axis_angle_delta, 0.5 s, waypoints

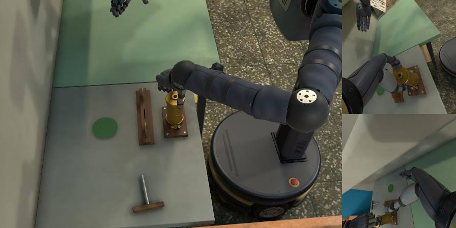R 600 -81 254, 7 96 -29, 91 -18 -38, 96, tips 15 -12 123, 21 106 124, 4 106 125, -13 107 122, -28 104 102. L 480 215 128, 0 3 -100, -23 97 3, 51, tips 14 -12 124, 24 -77 125, 7 -78 125, -10 -43 56, -22 -42 51. Camera 593 1014 1057, -8 -62 -78, -99 11 1

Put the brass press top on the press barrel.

right position: 0.0 0.0 0.0
left position: -0.2 0.2 -0.1; rotation: -0.01 0.01 -1.00 56.9; gripper: 3.6; thumb: 0.3 -2.3 -0.4; index: -0.1 1.2 -0.2; middle: 0.0 1.2 -0.3; ring: 0.0 0.0 0.0; little: 0.0 0.0 0.0
